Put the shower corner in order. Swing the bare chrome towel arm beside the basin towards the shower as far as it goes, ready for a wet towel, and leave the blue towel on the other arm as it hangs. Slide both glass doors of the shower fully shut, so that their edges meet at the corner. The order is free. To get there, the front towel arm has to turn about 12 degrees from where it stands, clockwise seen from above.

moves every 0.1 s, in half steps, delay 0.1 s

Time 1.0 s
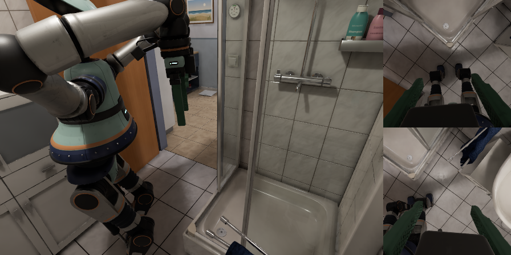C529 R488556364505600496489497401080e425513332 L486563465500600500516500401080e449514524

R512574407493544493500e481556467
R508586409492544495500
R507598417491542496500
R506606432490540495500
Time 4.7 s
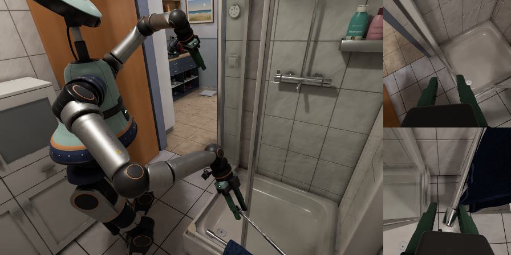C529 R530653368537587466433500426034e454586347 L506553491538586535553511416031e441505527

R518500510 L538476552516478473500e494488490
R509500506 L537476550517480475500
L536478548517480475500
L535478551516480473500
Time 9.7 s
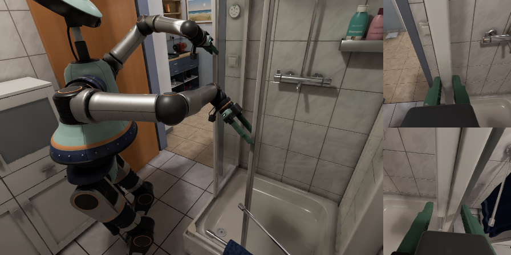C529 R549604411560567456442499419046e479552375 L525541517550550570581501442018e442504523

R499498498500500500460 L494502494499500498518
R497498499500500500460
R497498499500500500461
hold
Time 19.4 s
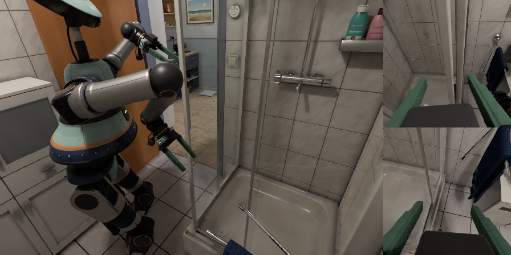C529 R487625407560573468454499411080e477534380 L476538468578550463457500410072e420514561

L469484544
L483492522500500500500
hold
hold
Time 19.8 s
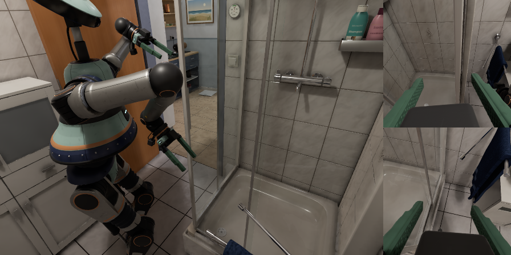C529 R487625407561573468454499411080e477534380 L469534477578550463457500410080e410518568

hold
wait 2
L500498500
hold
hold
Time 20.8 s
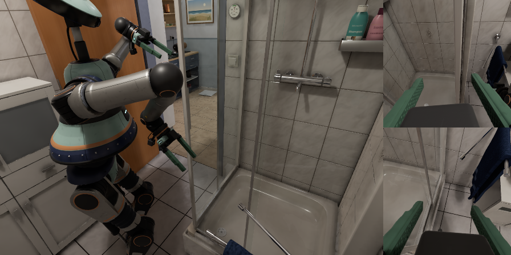C529 R487625407561573468454499411080e477534380 L468534477578550463457500410080e410518568

hold
hold
hold
hold
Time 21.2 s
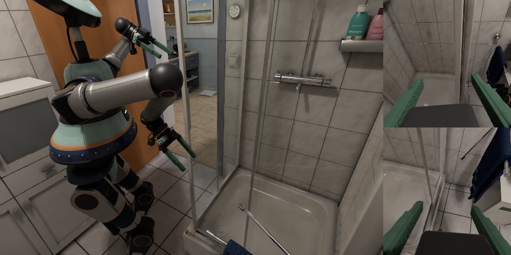C529 R487625407561573468454499411080e477534380 L468534477578550463457500410080e410518568

done
